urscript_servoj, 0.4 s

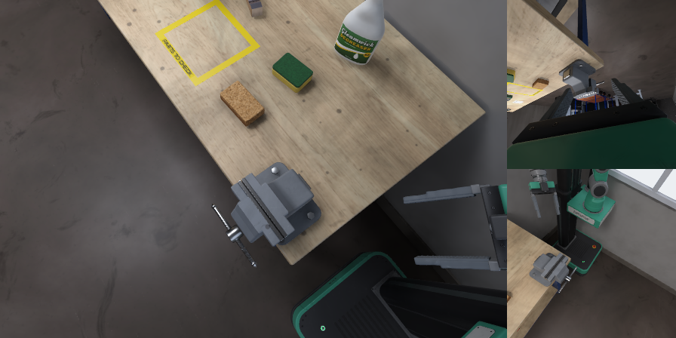R joints 142 7 -3 118 -73 43 126, -25 -388 1093, 57 -43 -70, 51 85 -11, 88. Torso joints 516. Camera 222 -510 1590, -17 -24 -96, -81 59 -1
servoj([2.4831, 0.1198, -0.0451, 2.0617, -1.2715, 0.7579, 2.1949])
rq_move(51)
set_torso([0.516])

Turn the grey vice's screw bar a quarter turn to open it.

servoj([2.3090, -0.0061, -0.0340, 2.1379, -1.0526, 0.7623, 1.8947])
rq_move(121)
